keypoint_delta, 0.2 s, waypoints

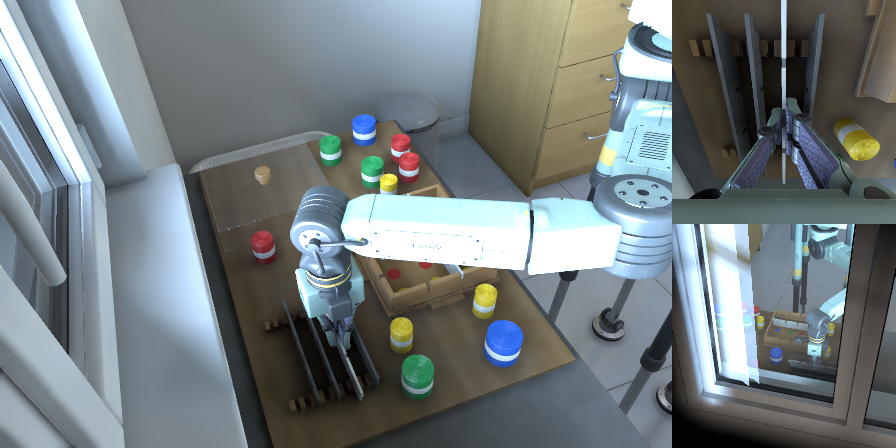R -51 733 496, 0 100 0, 94 0 33, 3. Base. Camera 781, -5 70 71, 100 7 0

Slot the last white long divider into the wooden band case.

R500469500505501502496501500 B500500500
